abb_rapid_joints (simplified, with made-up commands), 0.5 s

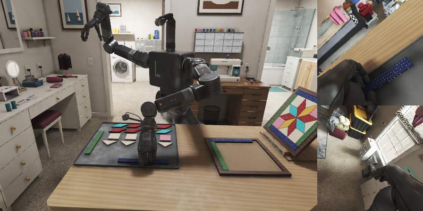R joints 133 69 -68 97 95 -115 29, 343 -394 474, 0 0 -100, 100 0 0, 96, tips 15 -12 123, 21 106 124, 4 106 125, -13 107 122, -28 104 102. L joints 86 46 -103 81 49 -67 90, 596 350 4, 0 0 -100, -77 -64 0, 10, tips 17 -29 106, 18 -64 107, 6 -44 74, -10 -40 66, -22 -39 59. Torso joints 294. Base. Camera 1059 851 514, -69 -63 -35, -67 74 1
T_ROB_R: MoveAbsJ [133.1,69.2,-68.1,96.7,94.8,-115.2,28.9], v10, fine, tool0;
T_ROB_R: g_MoveTo 96.0;
T_ROB_R: Set_thumb [14.9,-12.0,123.1];
T_ROB_R: Set_index [21.1,105.6,124.2];
T_ROB_R: Set_middle [3.9,106.3,125.3];
T_ROB_R: Set_ring [-12.5,106.7,121.6];
T_ROB_R: Set_little [-28.2,104.4,102.2];
T_ROB_L: MoveAbsJ [86.0,46.3,-102.9,81.3,49.0,-67.2,89.9], v10, fine, tool0;
T_ROB_L: g_MoveTo 9.7;
T_ROB_L: Set_thumb [17.2,-29.3,106.2];
T_ROB_L: Set_index [17.6,-64.1,107.5];
T_ROB_L: Set_middle [6.5,-43.8,73.7];
T_ROB_L: Set_ring [-9.6,-40.5,65.9];
T_ROB_L: Set_little [-21.7,-39.4,59.2];
Set_torso [293.5];
Set_base [0.0,0.0,0.0];

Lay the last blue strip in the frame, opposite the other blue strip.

T_ROB_L: MoveAbsJ [87.6,47.2,-102.0,82.7,50.1,-69.1,88.6], v40, fine, tool0;
T_ROB_L: g_MoveTo 0.0;
T_ROB_L: Set_thumb [17.7,-32.9,105.0];
T_ROB_L: Set_index [18.0,-59.5,106.5];
T_ROB_L: Set_middle [6.5,-43.8,68.1];
T_ROB_L: Set_ring [-9.6,-40.4,60.2];
T_ROB_L: Set_little [-21.1,-39.5,54.8];
Set_base [-0.1,0.1,0.0];
